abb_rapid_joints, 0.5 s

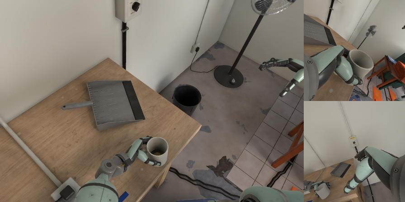R joints 61 32 -22 118 -97 75 -117, 475 -41 337, -19 82 -54, 93 34 18, 96, tips 15 -12 123, 21 106 124, 4 106 125, -13 107 122. L joints 93 114 -113 122 150 -41 -12, 332 345 76, -7 -89 -45, -100 4 8, 69, tips 15 -6 125, 21 -90 126, 4 -90 125, -13 -89 122. Torso joints 365. Camera -12 474 889, 58 -13 -80, -8 -99 10
T_ROB_R: MoveAbsJ [61.4,31.6,-21.7,118.5,-97.5,74.9,-116.8], vmax, fine, tool0;
T_ROB_R: g_MoveTo 96.0;
T_ROB_R: Set_thumb [14.9,-12.0,123.1];
T_ROB_R: Set_index [21.1,105.6,124.2];
T_ROB_R: Set_middle [3.9,106.3,125.3];
T_ROB_R: Set_ring [-12.6,106.7,121.6];
T_ROB_L: MoveAbsJ [92.9,113.9,-113.0,122.4,150.5,-40.8,-12.1], vmax, fine, tool0;
T_ROB_L: g_MoveTo 69.4;
T_ROB_L: Set_thumb [14.9,-5.6,124.7];
T_ROB_L: Set_index [21.4,-89.8,125.6];
T_ROB_L: Set_middle [4.0,-90.1,125.0];
T_ROB_L: Set_ring [-12.9,-88.7,121.6];
Set_torso [365.4];

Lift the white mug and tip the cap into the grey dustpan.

T_ROB_L: MoveAbsJ [83.1,113.3,-96.2,123.0,147.1,-35.8,19.1], vmax, fine, tool0;
T_ROB_L: g_MoveTo 54.6;
T_ROB_L: Set_thumb [17.6,-47.9,116.5];
T_ROB_L: Set_index [20.7,-65.8,123.7];
T_ROB_L: Set_middle [4.7,-76.7,123.2];
T_ROB_L: Set_ring [-12.4,-82.7,121.5];
